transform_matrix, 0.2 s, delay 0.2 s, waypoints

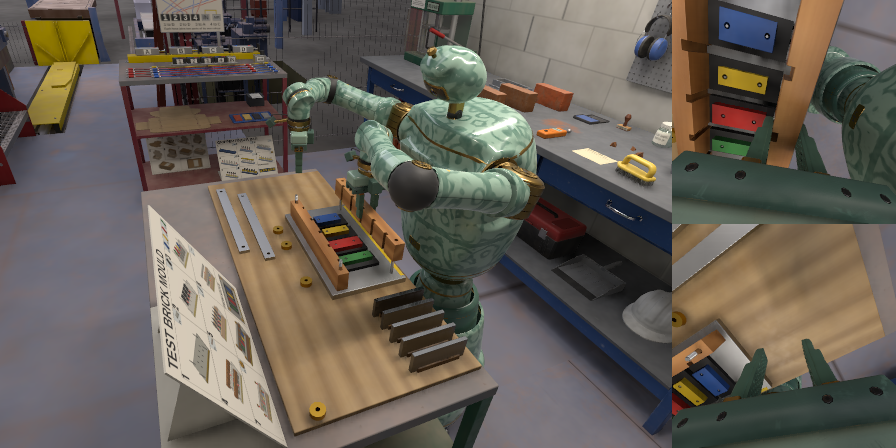R 424 -301 992, 0 0 -100, -30 -95 0, 46. L 332 -6 973, 1 1 -100, -100 0 -1, 28. Base. Camera 818 854 1564, -35 -76 -54, -92 39 5
right matrix: 0.953 -0.303 -0.003 0.424 -0.303 -0.953 -0.003 -0.301 -0.002 0.004 -1.000 0.992; gripper: 0.046
left matrix: -0.004 -1.000 0.006 0.332 -1.000 0.004 0.009 -0.006 -0.009 -0.006 -1.000 0.973; gripper: 0.028
base: 0.000 0.000 0.000

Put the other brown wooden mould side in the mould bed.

right matrix: 0.956 -0.293 -0.003 0.424 -0.293 -0.956 -0.003 -0.300 -0.002 0.004 -1.000 0.992
left matrix: -0.004 -1.000 0.006 0.331 -1.000 0.005 0.010 -0.005 -0.010 -0.006 -1.000 0.926; gripper: 0.018
